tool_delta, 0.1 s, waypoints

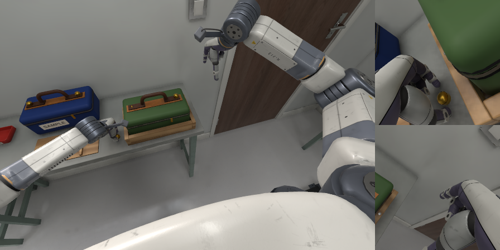R 89 349 529, 0 100 0, -30 0 96, 72, tips 15 -12 123, 16 105 124, 6 44 74, -10 40 66, -22 39 60. L -339 615 392, 0 100 0, 30 0 -95, 23, tips 15 -20 124, 15 -73 126, 7 -44 74, -10 -41 66, -21 -39 59. Base. Camera 633, 0 81 59, 100 0 0

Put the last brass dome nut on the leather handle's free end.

R500500500500500500499t500500500i500500500m500500500r500499500l501500500 L500500501499501501499t500500500i500500500m500500499r500500499l500500500 B500501500
